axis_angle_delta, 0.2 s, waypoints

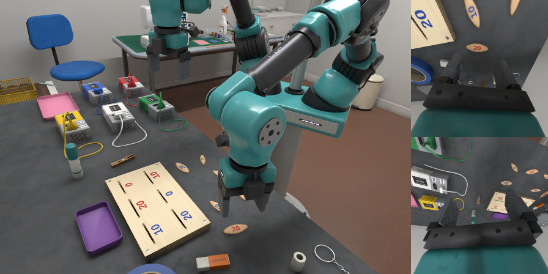R 588 -230 232, 0 0 -100, 0 100 0, 94. L 791 109 77, 0 0 -100, -70 71 0, 67. Camera 1169 236 474, -74 -43 -53, -52 85 4

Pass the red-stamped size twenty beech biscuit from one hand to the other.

right position: 0.0 0.0 0.0
left position: 0.8 -0.3 -2.5; rotation: 0.00 -0.12 0.99 4.0
